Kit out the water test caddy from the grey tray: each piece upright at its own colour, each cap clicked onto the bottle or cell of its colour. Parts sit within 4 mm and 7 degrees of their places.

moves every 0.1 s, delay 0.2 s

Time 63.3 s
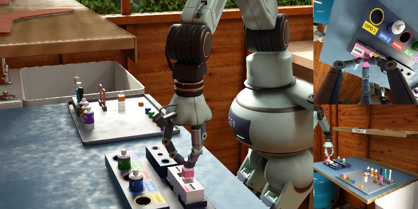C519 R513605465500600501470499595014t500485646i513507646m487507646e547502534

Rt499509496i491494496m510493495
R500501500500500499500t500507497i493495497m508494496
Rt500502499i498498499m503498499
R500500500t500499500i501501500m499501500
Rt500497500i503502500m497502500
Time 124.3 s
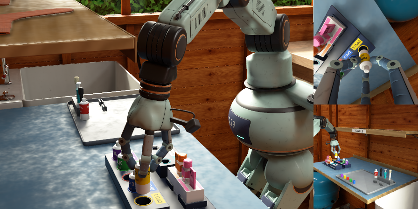C519 R489604450484599497416484449025t500479646i517509646m482510646e541520525

hold
hold
hold
R500503501
R500506501
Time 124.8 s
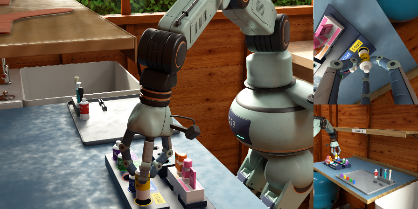C519 R489605450484599496416484449025t500479646i517509646m482510646e541520525

R500507500
R500507500
R500509500
R500510500
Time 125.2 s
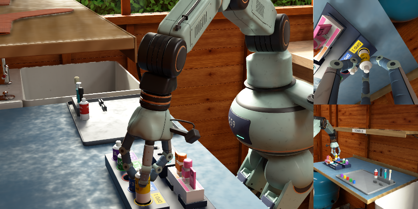C519 R489608450484599496416484449025t500479646i517509646m482510646e540521525

R500511500
R500510500
R500508500
R500507500
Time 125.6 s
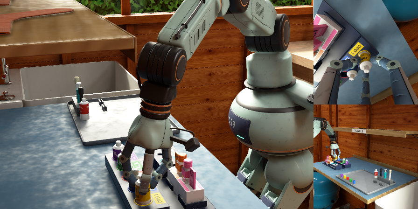C519 R489612450484599496416484449025t500479646i517509646m482510646e540523524

hold
R500501500
hold
Rt500511495i488494494m512494495
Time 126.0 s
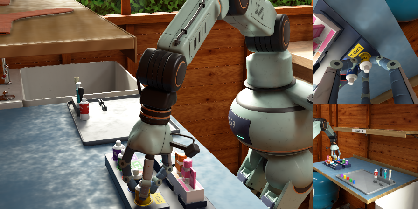C519 R489614450484599496416484449025t500479646i517509646m482510646e540524524

Rt500508496i491495496m509495496
Rt500503499i497498499m503498499
R500499500t500498500i501500500m499500500
Rt500497500i503501500m497501500
R500497500t500495500i504502500m496502500
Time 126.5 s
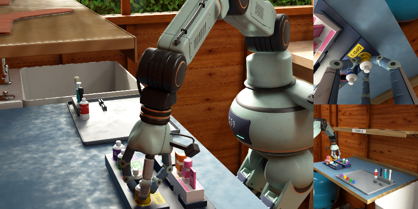C519 R489614450484599496416484449027t500478646i518510646m481511646e540523524

R500490500t500494500i506504500m494504500
R500483500m496503500
R500478501
R499476504500499500500
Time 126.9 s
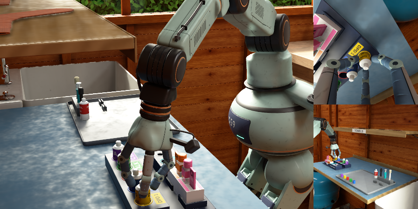C519 R489610450484599496416484449039t500472646i524513646m476514646e540522525

R494479518500497501500
R488483532501495501500
R483486545501493501500
R480489553501491501500
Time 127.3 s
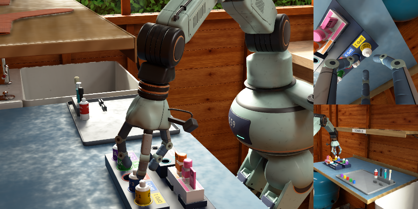C519 R487601457483598496418483445042t500471646i525514646m475514646e540512531

R480489557502491501500
R480490556502491500500
R479490557502491501500
R479490556502491501500
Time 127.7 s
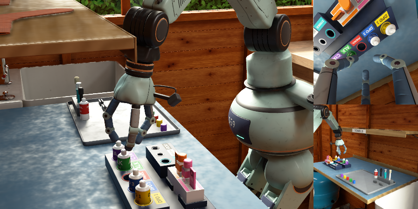C519 R478596481482598494427483434042t500471646i525514646m475514646e538497546

R480489556502491501500
R480490556503492501500
R480490556503492501500
R480490555502491501500
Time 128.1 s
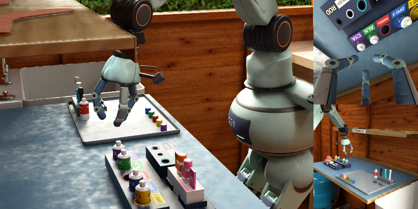C519 R469592506481598494437483424042t500471646i525514646m475514646e538488560

R479489557502491501500
R480489556502491501500
R479490557502491501500
R480490556502491501500
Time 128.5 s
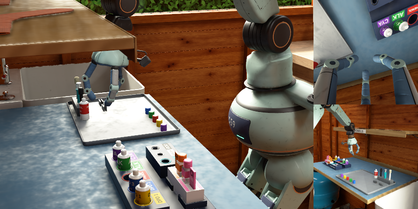C519 R460587531481598494448484416042t500471646i525514646m475514646e538482572

R480490555503491501500
R480491556503491501500
R479493557502491501500
R479496557502491502500
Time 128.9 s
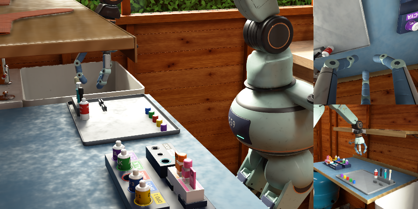C519 R452583555480598493460486409042t500471646i525514646m475514646e537480582

R479501556502491502500
R480507554502492501500
R482517551503492501500
R484526543502493502500
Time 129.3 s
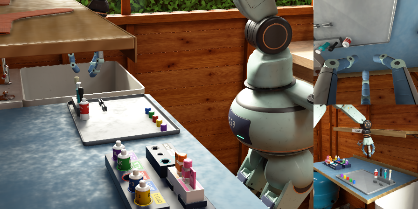C519 R443583580479598492473487405042t500471646i525514646m475514646e533482590

R489534530501496501500
R494535516
R498531506
R500524502
